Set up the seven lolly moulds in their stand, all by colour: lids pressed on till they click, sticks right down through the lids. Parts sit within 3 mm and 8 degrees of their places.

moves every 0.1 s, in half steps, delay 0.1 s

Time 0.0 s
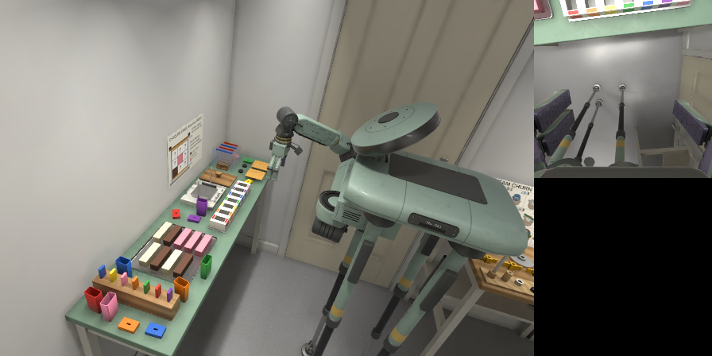C532 R530667531500600500537500593120e611643547

hold
B505500502
B516501506
B531502511
B544502516
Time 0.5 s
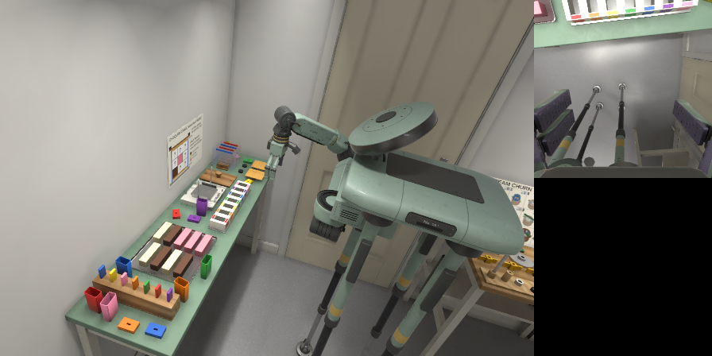C532 R526667531499600500536500593120e608643548

B554503520
B558503521
B557503520
B550503518
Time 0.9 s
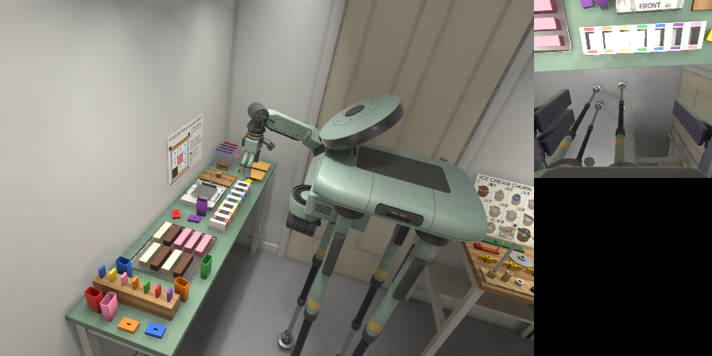C532 R498667531500600500530500595120e582643553

B538502514
B524501510
B508501504
hold
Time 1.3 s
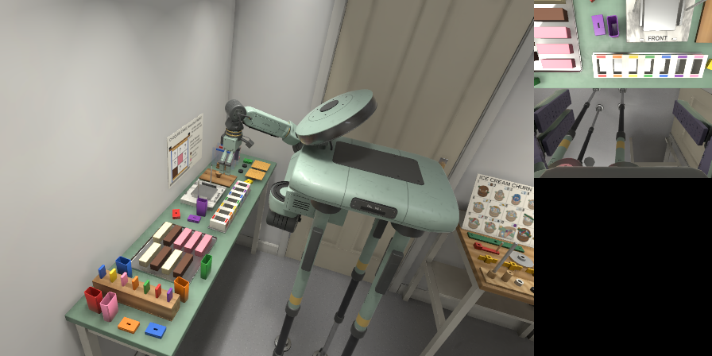C532 R481667531500600500527500596120e560643556

hold
hold
hold
hold
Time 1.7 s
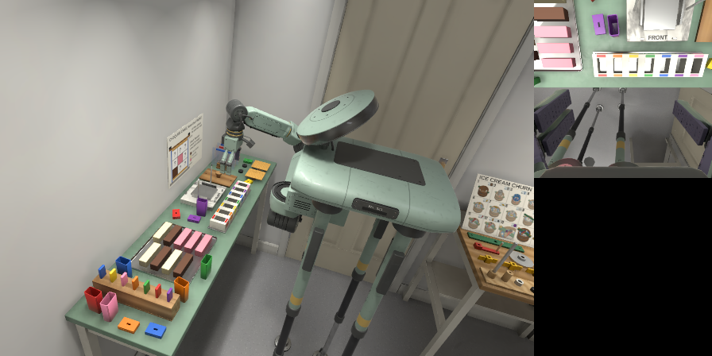C532 R482667531500600500527500596120e560643556

R500500498
R496498487
R493496469500502500460
R488504441500504500460e472486501
R481516416500504500460e456488504
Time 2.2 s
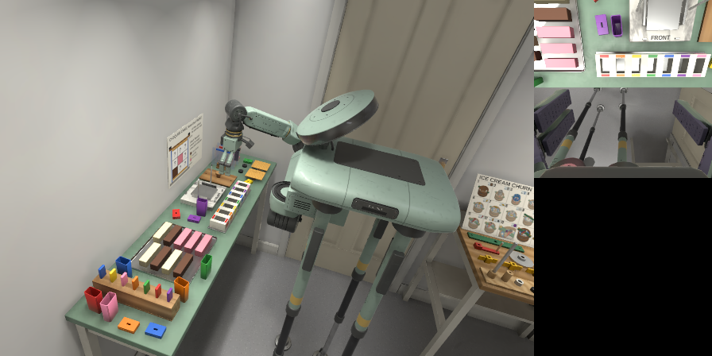C532 R481667528500600500527500596120e559642556

R477526405500504500460e440492506
R476530401500506500460e428496508
R476530401498506500460e421492504
R477530403498504500460e430476492
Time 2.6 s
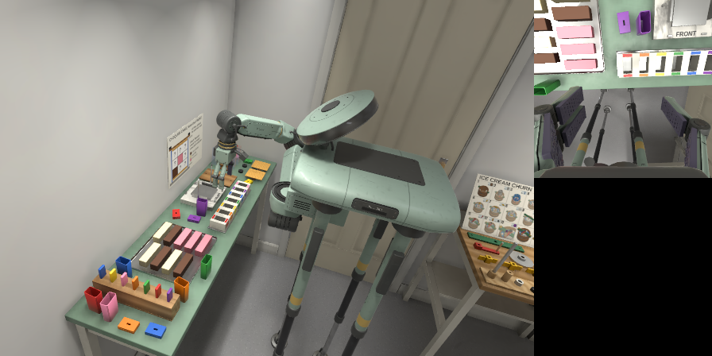C532 R477672508500600501531499595093e546640557

R477532403498504500460e421480488
R477532403498504500460e403494489
R476532401498504500500e382510486
R477532403498504500500e373520480
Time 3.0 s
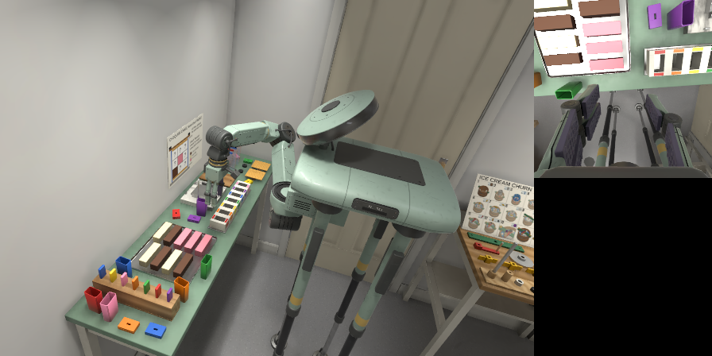C532 R472678486500600501534499594056e528636554

R476532399498506502500e369522468
R476532399e378514454
R477532403498504500500e385518445
R477530403498506500500e385526437
